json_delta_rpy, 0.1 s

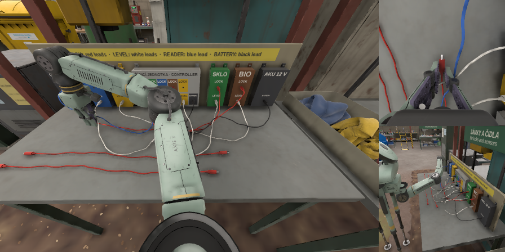R 666 425 55, 1 7 -100, 99 -12 0, 11. Base. Head 0 42. Camera 240 0 408, 74 0 -67, 0 -100 0

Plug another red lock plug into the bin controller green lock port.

{"arm": {"position": {"x": 0.7, "y": -4.6, "z": 17.0}, "rotation": {"roll": 0.0, "pitch": 0.0, "yaw": -3.7}, "grip": 0.00}}
